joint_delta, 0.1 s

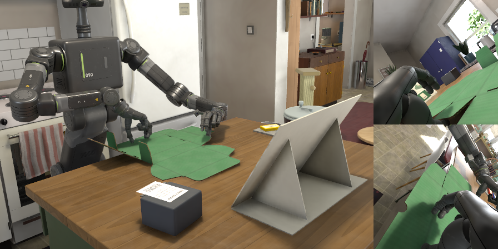R joints 63 37 -82 114 66 -50 -15, 379 -9 27, 18 2 -98, 6 100 3, 55, tips 15 12 125, 24 81 125, 6 81 125, -10 40 66, -22 39 60. L joints 35 30 -27 60 131 -54 -95, 592 169 44, 41 -68 -61, -31 52 -79, 55, tips 15 -12 125, 23 -81 125, 6 -82 125, -10 -40 66, -21 -39 60. Torso joints 379. Base. Camera 1648 -891 521, -71 64 -28, 68 73 -4

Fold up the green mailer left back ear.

R523489515422582502412499t499500500i500501500m500500500r500500500l500500500 L500500500500500500500499t500500500i500500500m500500500l500500500 B500500500
